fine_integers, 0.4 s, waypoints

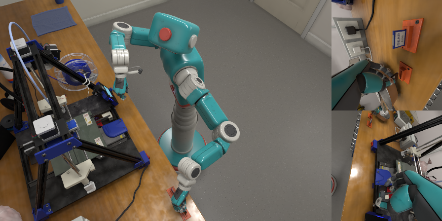R 311 78 179, -15 -17 -97, 52 82 -23, 6, tips 11 20 72, 11 42 73, 4 28 49, -7 27 43, -14 25 39. L 227 533 43, -22 60 -77, -98 -12 18, 0, tips 11 -27 83, 15 -36 80, 1 -33 80, -7 -26 44, -13 -23 40. Camera 339 696 921, -17 -55 -82, -95 31 -1
31082,7766,17949,-8521,-29084,3211,553,1118,1985,7220,1129,4209,7341,433,2847,4852,-654,2651,4317,-1367,2548,3891,22667,53258,4264,-19693,18471,8657,0,1058,-2727,8251,1459,-3572,8002,138,-3312,7951,-673,-2621,4386,-1303,-2332,3987

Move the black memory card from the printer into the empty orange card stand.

31051,7768,17970,-8517,-29087,3215,584,1203,1953,7227,1146,4155,7287,430,2864,4781,-659,2652,4267,-1379,2491,3868,22767,53285,3955,-20398,18984,9651,0,951,-3829,7789,1390,-3045,7755,278,-2769,7627,-718,-2660,4434,-1277,-2372,3968
